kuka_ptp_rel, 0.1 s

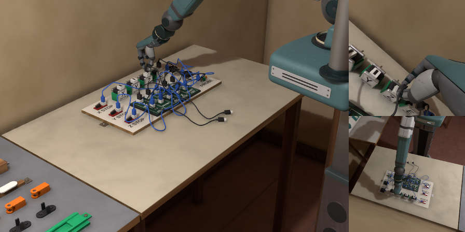R joints -8 72 67 3 -1, 765 120 93, 3 0 -100, 99 16 3, 4, tips 16 32 125, 15 58 127, 7 45 63. Torso joints 836. Base. Camera -654 1175 867, 67 -56 -49, -65 -76 -1

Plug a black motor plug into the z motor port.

PTP_REL {A1 -0.15, A2 0.48, A3 -1.05, A4 0.97, A5 -1.48}
GRIP(0.0)
